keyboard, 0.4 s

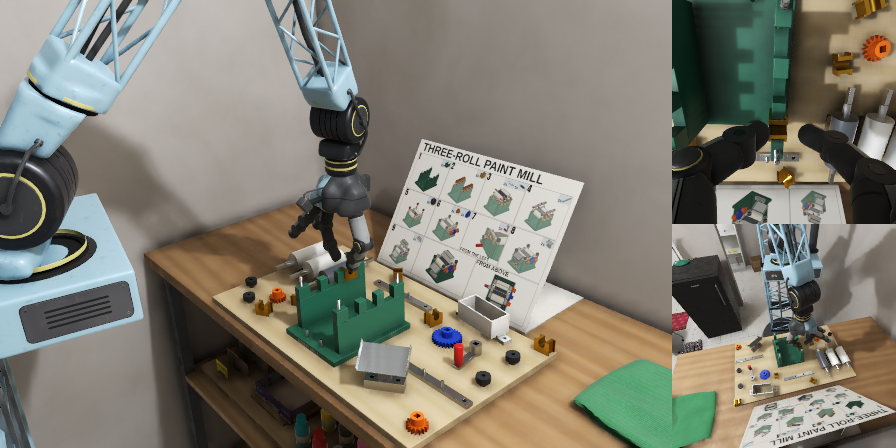R -18 581 1159, -3 100 4, -62 -5 78, 26, tips 0 -26 176, 30 125 157, 0 24 178, -30 124 157. Base. Camera 720, -2 41 91, 100 6 0

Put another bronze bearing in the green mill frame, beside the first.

> a77 f14 w27 k4 q6 j6 x1
